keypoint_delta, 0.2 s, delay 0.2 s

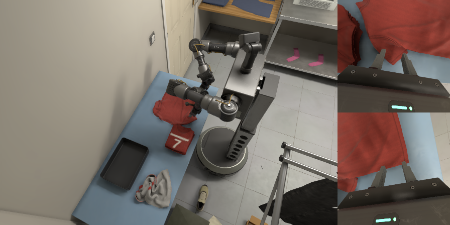R 184 1488 1117, -28 95 13, 53 3 85, 44. L 95 1487 885, -29 94 17, 47 -1 88, 45. Base. Camera 1573, -5 85 52, 100 6 0

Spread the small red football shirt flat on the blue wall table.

R510515511501500498488496505 L520516503493500495500499492 B500500500
